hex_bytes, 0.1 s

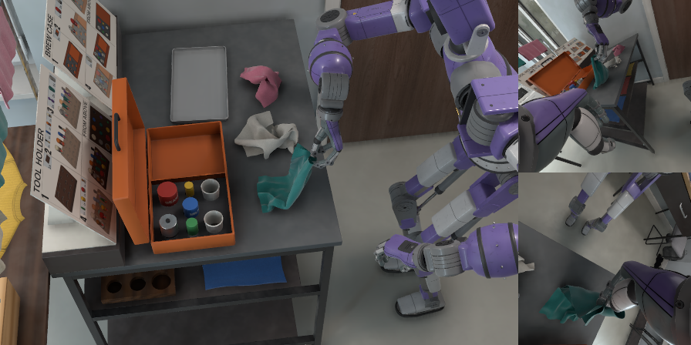R 114 1566 1180, -67 69 -27, 74 62 -27, 0, tips 6 54 120, 21 44 123, 4 68 125, -12 54 121. L 318 1605 876, -7 100 6, 73 9 -68, 30, tips 15 -24 125, 21 -69 125, 4 -69 125, -12 -70 122. Base. Camera 2507, -1 81 58, 100 2 0

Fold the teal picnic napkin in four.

82F87C80E82E80E81BFFF800800800800800800800800800800800800800800800800800800AEC800800800800800800800800800800800800800800800
